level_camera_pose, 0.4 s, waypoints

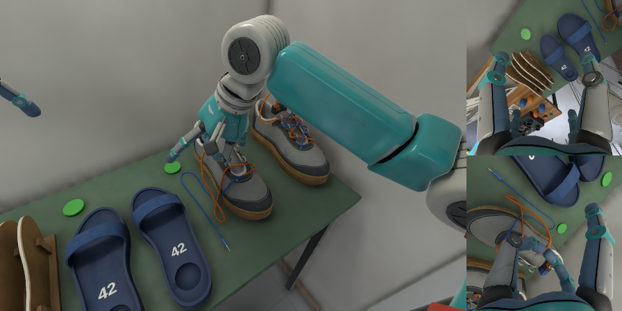R -45 298 319, -35 93 13, -46 -29 84, 1, tips 0 -7 111, 79 0 120, 0 8 111, -80 0 120. L -309 151 193, 0 100 0, 81 0 59, 126, tips 0 73 123, 73 0 123, 0 -73 123, -73 0 123. Base. Head -36 44. Camera 463, 0 70 71, 100 0 0
R489575330465593513454471584001t500500500i500500500m500500500r500500500 L423538298500600500581500559126t500500500i500500500m500500500r500500500 B500500500 E500500

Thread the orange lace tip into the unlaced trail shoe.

R489575332461592509440467573000t500504497m500494496
